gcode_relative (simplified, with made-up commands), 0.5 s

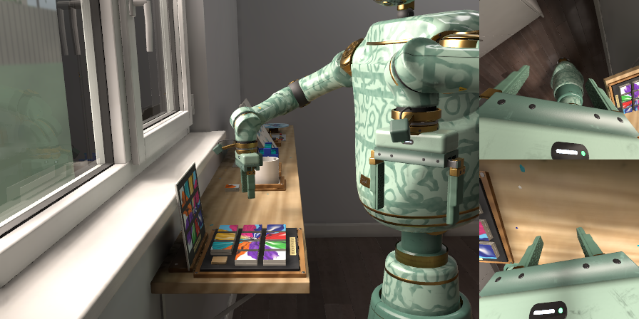R 377 -337 78, 0 1 -100, 6 -100 -1, 66. L 259 436 240, 0 0 -100, 57 -82 0, 110. Base. Camera 638 1142 480, -16 -97 -20, -98 17 -4

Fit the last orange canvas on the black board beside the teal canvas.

T1 G91 G1 X-5.5 Y-121.3 Z-0.5 A0.2 B0.3 C-49.0 S66.3
